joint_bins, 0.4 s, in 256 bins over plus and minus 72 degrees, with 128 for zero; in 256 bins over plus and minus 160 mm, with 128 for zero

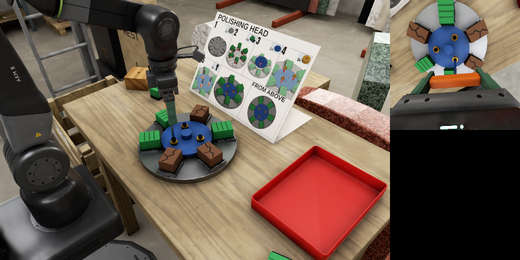R joints -1 11 105 0 65 -153, 395 -61 166, 0 0 -100, -44 -90 0, 95. Torso joints 415. Base. Camera 66 -642 631, 44 63 -64, 79 -61 -6

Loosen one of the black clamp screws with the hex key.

128 128 128 128 128 215 198 128 128 128 128
